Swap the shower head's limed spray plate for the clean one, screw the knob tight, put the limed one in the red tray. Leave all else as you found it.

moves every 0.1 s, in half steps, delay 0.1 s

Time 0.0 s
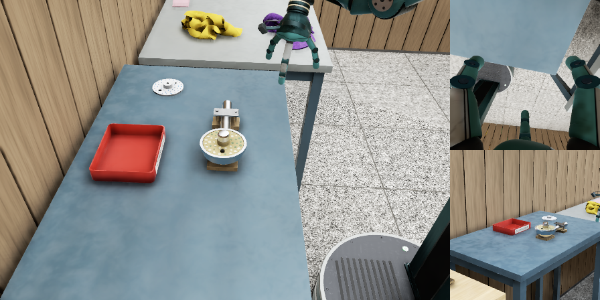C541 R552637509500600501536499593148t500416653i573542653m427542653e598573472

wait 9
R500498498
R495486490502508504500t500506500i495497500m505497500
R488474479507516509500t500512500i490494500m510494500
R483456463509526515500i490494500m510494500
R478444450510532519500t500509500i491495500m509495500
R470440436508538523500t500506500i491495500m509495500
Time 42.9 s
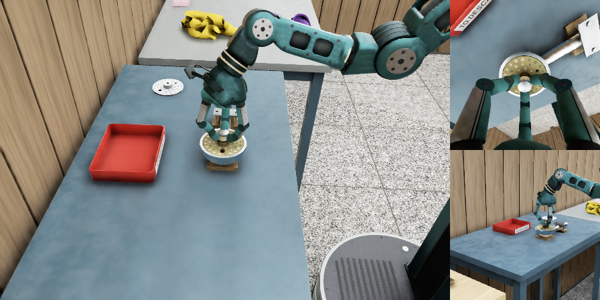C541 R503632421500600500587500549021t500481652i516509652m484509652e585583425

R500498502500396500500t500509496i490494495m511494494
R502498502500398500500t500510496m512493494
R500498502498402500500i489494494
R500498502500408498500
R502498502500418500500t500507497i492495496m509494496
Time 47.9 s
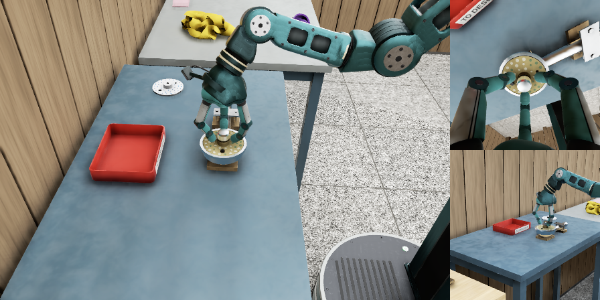C541 R503632421500600500592500540035t500474652i523513653m478512653e584583426

R500500498500524500500t500505500i495497500m505497500
R500500500500506500500t500501500i498499499m502499499
R500502500500494500500t500504498i494497497m507496496
R502502500502458500500t500508496i489494494m512493493
R502500500502418498500t500511495i486492493m515491492
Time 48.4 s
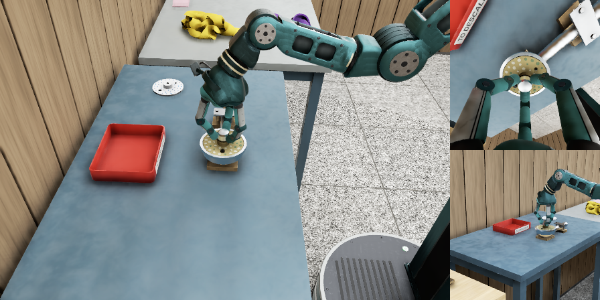C541 R503632421500600500594500534022t500480652i516509652m484509653e585584424

R500500502500400498500
R500500502498398500500
R502498502498398500500
R500498502500398500500
R500500502500404500500
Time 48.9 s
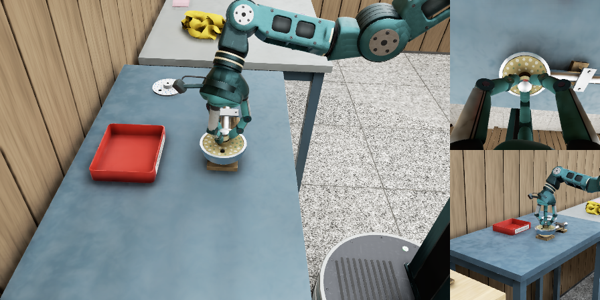C541 R503632421500600501527500596020t500481652i516509652m484509652e574573430

R500500502500412498500i488493493m513492493
R500498502500434498500t500505498i494497497m506496497
R502498500500466498500t500499500i500500501m500500501
R502498500500488500500i501500500m499501500
R502500502500496500500t500498500i501501500m499501500
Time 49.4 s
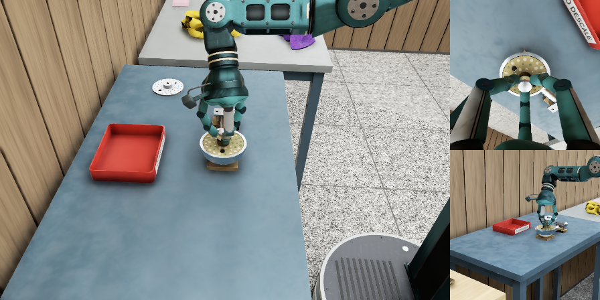C541 R503632421500600500479500598023t500480652i517510653m483510653e564560431

Rt500498500i502501499m498501499
R500500500t500497500i503501500m497502500
Rt500491500i509505500m492505500
Ri509505500m491505500
hold
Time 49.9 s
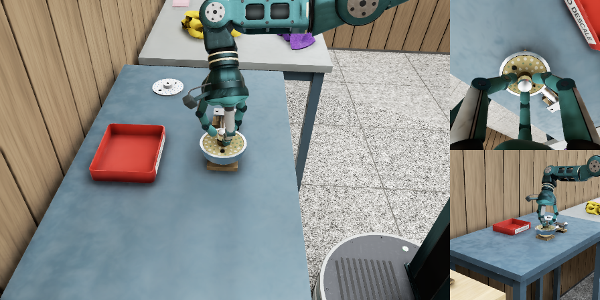C541 R503632421500600500478500598035t500473653i522513653m478513653e563559431

Ri503502500
R500500500500508500500
R500500500500540500500
R500500502500572500500
R502500502500590500500
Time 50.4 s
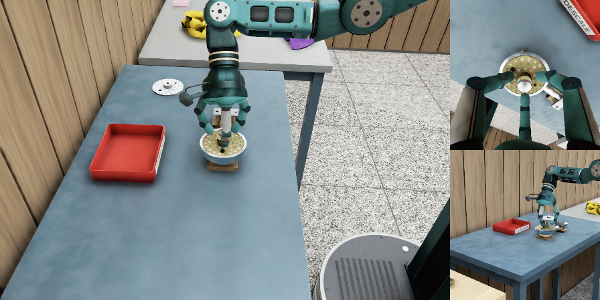C541 R503632421500600500506500600046t500469652i527516653m473516652e569568430

R502500500500598500500t500501500i499499500m501499500
R502500498500602500500t500507500i494497500m506497500
R500500498500602502500t500512500i489494500m510494500
R500500498500572502500t500512500i489494500m510494500
R500500498500534500500m508496500
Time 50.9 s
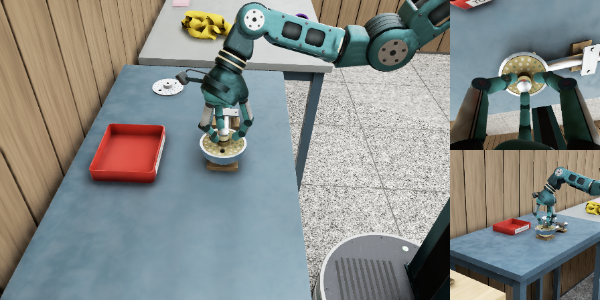C541 R503632421500600500577500563031t500477653i521512653m479512653e581580427

Rt500503499i495497498m505497498
R500500500500500500500t500506496i492495495m508495495
R502500502500470500500t500510494i488493492m512493492
R500500502500428500500
R500498500500404500500i490494495m510494495
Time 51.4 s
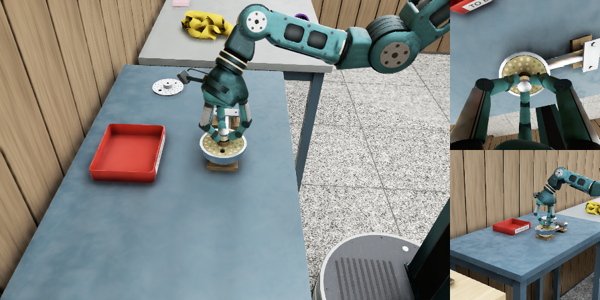C541 R503632421500600500566500575020t500481651i516509651m484509651e580580428

R500498500500398500500t500509496i490494495
R500498500498402500500
R500498500498410500500
R500498500500426500500t500505498i494496497m506496497
R500496500500456500500t500501500i499499500m501499500
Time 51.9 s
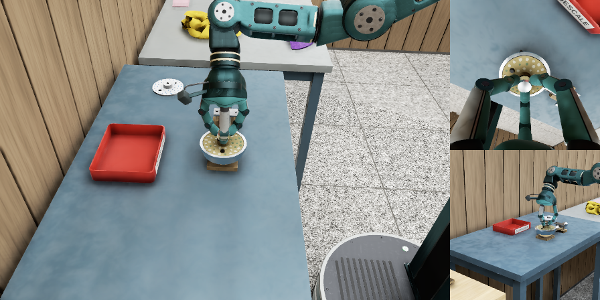C541 R503632421500600500492500600021t500481651i516509651m484509651e568567431

R502498500500482500500t500499500i501500500m499500500
Rt500499500i501501500m499501500
R500500500500512500500t500498499i502501499m498501499
R500500500500546500500t500498500i502501500m498501500
R500500500500574500500t500492500i507504500m493504500
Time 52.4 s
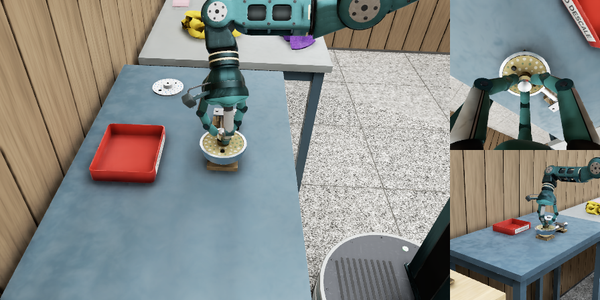C541 R503632421500600500493500600026t500478652i518511651m481511651e567565431

R502500500500586500500t500491501i508505501m492504501
R500500500500590500500m493504501
R502500498500590500500
R500500498500588500500t500504500i497498500m503498500
R500500500500588500500t500511500i491495500m509495500
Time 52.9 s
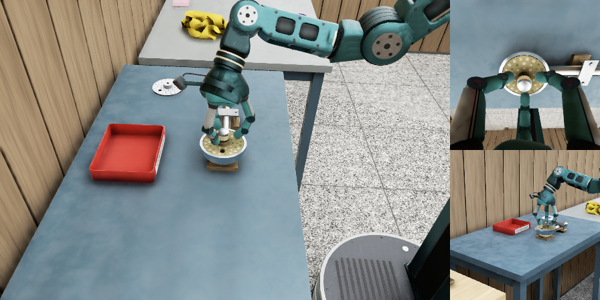C541 R503632421500600500563500578044t500469652i526515652m474515652e578578428

R500500500500578500500t500512500i490494500m510494500
R502500498500548500500t500511500i490494500m510494500
R502500500500518500500t500503499i496498499m504498499
R500500500t500506497i493496496m507496496
R500500500500490500500t500510495i489493493m512493493
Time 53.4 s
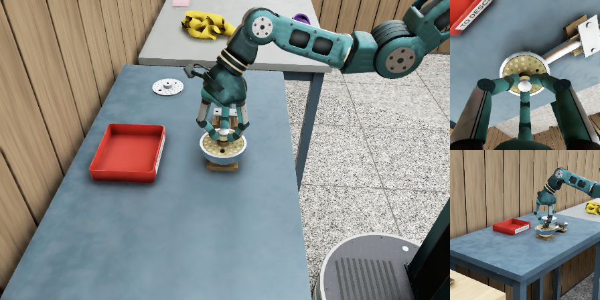C541 R503632421500600500591500542023t500480653i517510653m483510653e584583425

R500498500500456500500t500511495m512493493
R500498500500426500500
R500498502500412500500
R500498502500412500500
R500498502500412500500
